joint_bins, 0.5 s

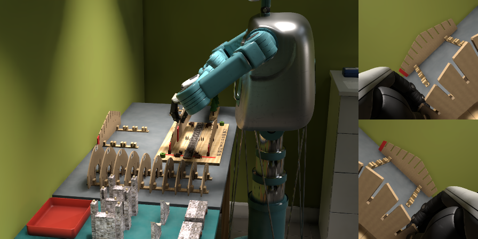R joints 57 38 -87 136 14 -97 88, 369 -104 131, 7 1 -100, 100 4 7, 0, tips 15 39 124, 24 54 126, 6 54 125. L joints 59 35 -90 135 13 -101 94, 364 100 124, 7 0 -100, -100 -3 -7, 0, tips 15 -40 125, 24 -54 125, 7 -55 125. Torso joints 367. Base. Camera -45 2170 817, 19 -93 -31, -98 -20 0

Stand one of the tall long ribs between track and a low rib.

118 128 120 123 113 134 131 0 127 128 128 128 128 128 128 128 128 119 128 120 122 114 134 131 0 128 128 128 128 128 128 128 128 128 128 128 128 128
